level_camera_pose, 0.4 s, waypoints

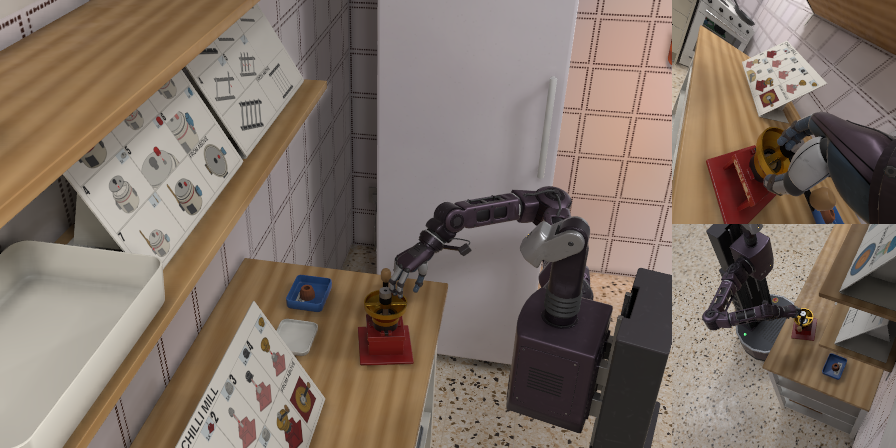R 142 1114 1467, -18 98 -12, -82 -22 -53, 42, tips 13 13 104, 20 66 105, 5 70 106, -8 34 55, -18 32 50. Base. Camera 1281, -1 53 85, 100 3 0
R536779617482598488418478447042t500500500i500500500m500500500r500500500l500500500 B500500500

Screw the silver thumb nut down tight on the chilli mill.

R535779617483598488418479447042i500501500m501500500r500501499l500501499
